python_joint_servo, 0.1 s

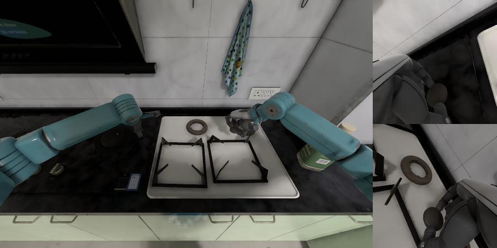R joints 64 43 -53 93 59 -65 10, 594 -213 80, -1 -1 -100, 87 50 -1, 20, tips 16 22 106, 17 71 107, 6 45 63. L joints 76 36 -72 97 34 -93 84, 593 214 80, -1 0 -100, -87 -50 1, 21, tips 17 -22 107, 17 -70 108, 6 -45 63. Torso joints 258. Base. Head 0 43. Camera 171 -1 518, 73 0 -68, 0 -100 0
right.servo_j([1.118, 0.752, -0.921, 1.627, 1.028, -1.142, 0.171])
right.gripper.move(0.020)
right.move_thumb(0.016, 0.022, 0.106)
right.move_index(0.017, 0.071, 0.107)
right.move_middle(0.006, 0.045, 0.063)
left.servo_j([1.321, 0.621, -1.256, 1.688, 0.601, -1.621, 1.466])
left.gripper.move(0.021)
left.move_thumb(0.017, -0.022, 0.107)
left.move_index(0.017, -0.070, 0.108)
left.move_middle(0.006, -0.045, 0.063)
torso.move(0.258)
base.move(0.000, 0.000, 0.000)
head.move(0.001, 0.751)

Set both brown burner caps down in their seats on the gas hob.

right.servo_j([1.119, 0.750, -0.922, 1.627, 1.026, -1.144, 0.173])
right.gripper.move(0.005)
right.move_thumb(0.016, 0.025, 0.105)
right.move_index(0.018, 0.066, 0.106)
left.servo_j([1.320, 0.623, -1.255, 1.688, 0.602, -1.619, 1.466])
left.gripper.move(0.006)
left.move_thumb(0.017, -0.026, 0.106)
left.move_index(0.018, -0.066, 0.107)
left.move_middle(0.006, -0.045, 0.064)
base.move(0.001, 0.045, 0.000)
